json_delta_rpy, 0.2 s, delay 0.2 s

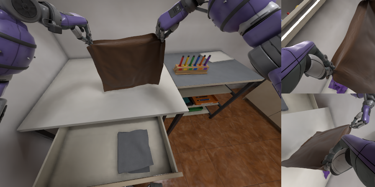R 663 -108 1162, 55 6 -83, -30 95 -13, 0, tips 13 42 123, 21 50 125, 3 50 126, -13 47 122. L 621 242 1162, 41 5 -91, -82 47 -34, 0, tips 16 -46 123, 26 -51 126, 6 -46 124, -10 -44 55. Base. Head 0 49. Camera 158 0 1328, 66 0 -75, 0 -100 0

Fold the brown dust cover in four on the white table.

{"right": {"position": {"x": -20.9, "y": -2.9, "z": -18.1}, "rotation": {"roll": -0.3, "pitch": 1.6, "yaw": -0.4}}, "left": {"position": {"x": -20.0, "y": -2.3, "z": -17.2}, "rotation": {"roll": 0.0, "pitch": 0.9, "yaw": -0.1}}}
